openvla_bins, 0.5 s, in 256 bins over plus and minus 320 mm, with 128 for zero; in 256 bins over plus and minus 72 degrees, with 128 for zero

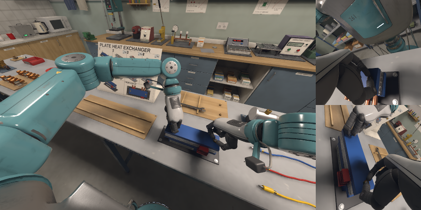R 210 131 386, 0 72 69, -35 -65 68, 2, tips 18 34 106, 20 58 108, 7 44 63. L 54 89 430, 0 72 69, -28 -66 69, 3, tips 17 -34 106, 18 -57 108, 7 -45 63. Base. Head 22 44. Camera 439, 0 -72 -69

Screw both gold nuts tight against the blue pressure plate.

128 128 127 129 191 189 0 128 128 128 128 128 128 128 128 128 128 128 127 128 189 187 1 128 128 128 128 128 128 128 128 128 128 128 128 128 128
